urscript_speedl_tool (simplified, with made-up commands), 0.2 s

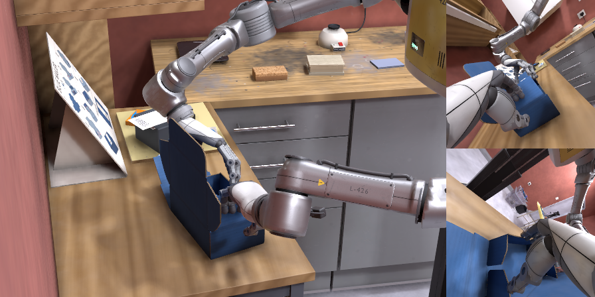R -41 835 1399, -3 90 -44, 98 -6 -19, 104, tips 9 -7 133, 24 115 134, 7 114 135, -11 113 132. L 36 820 1212, -21 88 42, 41 47 -79, 39, tips 14 -25 133, 24 -79 135, 6 -82 135, -11 -84 131. Base. Camera 911, 0 47 88, 100 1 0

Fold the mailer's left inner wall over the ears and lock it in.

right: speedl(in_tool([0.000, 0.000, 0.000, 0.00, 0.00, 0.00]), a=5)
right: rq_move(35)
right: set_thumb([0.000, 0.000, 0.000])
right: set_index([0.005, 0.002, 0.000])
right: set_middle([0.000, 0.000, 0.000])
right: set_ring([0.000, 0.000, 0.000])
left: speedl(in_tool([0.002, -0.049, 0.059, 0.00, 0.00, 0.00]), a=5)
left: rq_move(139)
left: set_thumb([0.002, -0.005, -0.001])
left: set_index([0.000, 0.000, 0.000])
left: set_middle([0.000, 0.000, 0.000])
left: set_ring([0.000, 0.000, 0.000])
set_base([0.000, 0.000, 0.00])
